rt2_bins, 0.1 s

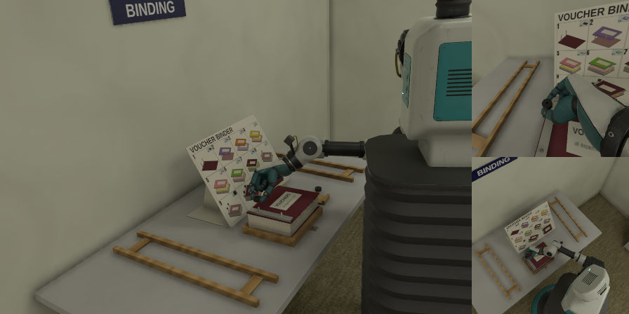R 458 -147 126, 29 65 -70, 92 -40 1, 11, tips 17 28 125, 15 62 125, 7 45 63, -10 43 56, -22 42 50. Base. Camera 215 948 696, 25 -90 -36, -97 -23 -9

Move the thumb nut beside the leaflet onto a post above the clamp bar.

0 128 128 126 128 128 128 255 128 128 128 128 128 128 128 128 128 128 128 128 128 128 128 128 128 128
